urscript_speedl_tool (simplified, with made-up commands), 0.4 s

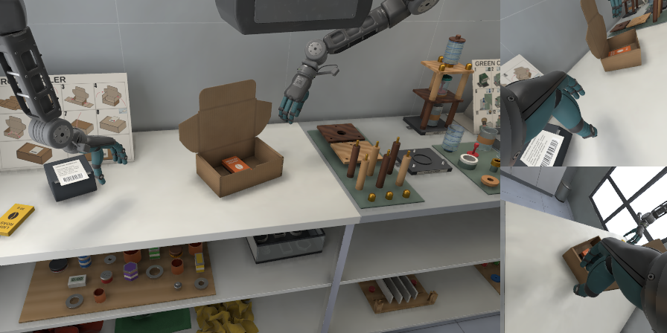R 174 598 1230, -11 99 7, -52 1 -86, 41, tips 15 19 124, 21 75 126, 4 75 126, -12 76 122. L -355 638 928, 17 98 8, -39 14 -91, 75, tips 15 -2 125, 21 -92 125, 4 -92 125, -12 -92 122. Base. Camera 762, 3 55 84, 100 -5 0

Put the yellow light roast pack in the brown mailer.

right: speedl(in_tool([0.000, 0.000, 0.000, 0.00, 0.00, 0.00]), a=5)
right: rq_move(144)
right: set_thumb([0.000, 0.000, 0.000])
right: set_index([0.000, 0.000, 0.000])
right: set_middle([0.000, 0.000, 0.000])
right: set_ring([0.000, 0.000, 0.000])
left: speedl(in_tool([-0.214, 0.155, -0.033, -0.06, -0.12, -1.52]), a=5)
left: rq_move(56)
left: set_thumb([0.000, 0.000, 0.000])
left: set_index([0.000, 0.000, 0.000])
left: set_middle([0.000, 0.000, 0.000])
left: set_ring([0.000, 0.000, 0.000])
set_base([0.000, 0.000, 0.000])
